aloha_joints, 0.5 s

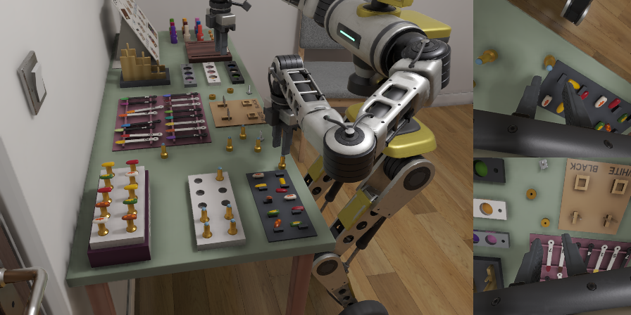R joints 105 79 -93 117 -82 99 -156, 360 -350 182, 1 0 -100, -26 97 0, 27. L joints 72 35 -80 130 79 -99 107, 303 94 79, 0 1 -100, -25 97 0, 30. Torso joints 367. Base. Camera 627 886 636, -21 -79 -57, -97 25 1
[1.262, 0.618, -1.390, 2.260, 1.376, -1.733, 1.862, 0.28, 1.837, 1.375, -1.617, 2.037, -1.433, 1.735, -2.731, 0.25, 0.367, 0.000, 0.000, 0.000]

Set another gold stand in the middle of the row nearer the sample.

[1.231, 0.579, -1.422, 2.272, 1.332, -1.723, 1.914, 0.28, 1.837, 1.375, -1.617, 2.037, -1.433, 1.735, -2.731, 0.25, 0.367, 0.000, 0.000, 0.000]
